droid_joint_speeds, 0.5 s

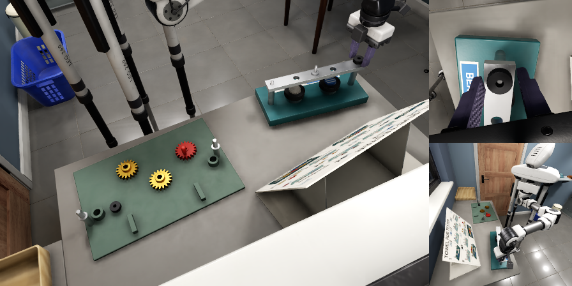R joints -50 103 91 84 77 91 -87, 809 74 953, 0 0 -100, 80 -60 0, 39. Torso joints 604. Camera 770 -746 1580, -31 51 -80, 91 39 -10

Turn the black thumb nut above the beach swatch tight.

[0.01, 0.13, 0.14, 0.00, -0.14, -0.12, -1.99, 0.65, 0.000]
